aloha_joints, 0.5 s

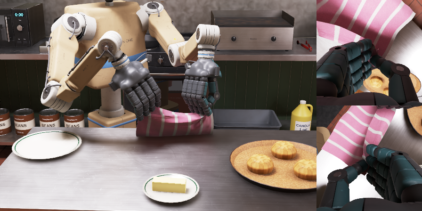R joints 37 37 108 64 -111 44, 569 -238 1052, 26 37 -89, 96 -17 21, 0, tips 0 -17 180, 43 3 183, 14 3 183, -14 3 183, -43 3 183. L joints 71 -6 56 17 -108 -68, 680 -65 1038, 13 -21 -97, 15 97 -19, 0, tips 0 16 180, 43 -4 184, 14 -4 184, -14 -4 184, -43 -4 184. Torso joints 528. Camera 1705 -1188 1592, -70 62 -34, 67 75 -1
[1.241, -0.110, 0.977, 0.294, -1.881, -1.182, 0.00, 0.000, 0.016, 0.180, 0.043, -0.004, 0.184, 0.014, -0.004, 0.184, -0.014, -0.004, 0.184, -0.043, -0.004, 0.184, 0.652, 0.648, 1.880, 1.114, -1.939, 0.762, 0.00, 0.000, -0.017, 0.180, 0.043, 0.003, 0.183, 0.014, 0.003, 0.183, -0.014, 0.003, 0.183, -0.043, 0.003, 0.183, 0.528]

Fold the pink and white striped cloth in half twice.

[1.296, -0.137, 0.837, 0.225, -1.833, -1.190, 0.00, 0.000, -0.007, 0.169, 0.043, 0.006, 0.179, 0.014, 0.006, 0.179, -0.014, 0.006, 0.179, -0.043, 0.006, 0.179, 0.646, 0.634, 1.850, 1.065, -1.932, 0.718, 0.00, 0.000, 0.005, 0.170, 0.043, -0.007, 0.179, 0.014, -0.007, 0.179, -0.014, -0.007, 0.179, -0.043, -0.007, 0.179, 0.528]
